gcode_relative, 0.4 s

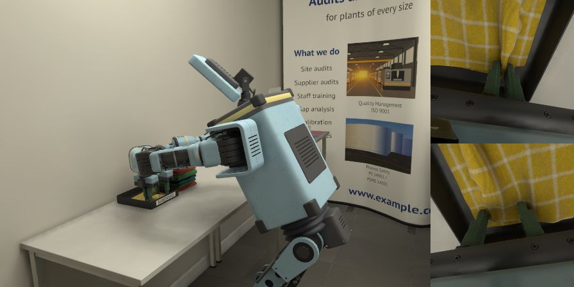R 623 -57 19, 0 2 -100, 100 1 0, 49. L 608 66 27, -1 -5 -100, -100 1 1, 9. Base. Camera -530 1356 616, 50 -85 -19, -87 -50 -4

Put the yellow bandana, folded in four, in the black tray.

T1 G91 G1 X0.0 Y0.0 Z0.0 A0.0 B0.0 C0.0 S48.9
T2 G91 G1 X-0.4 Y-0.2 Z0.1 A0.0 B0.0 C0.0 S29.9
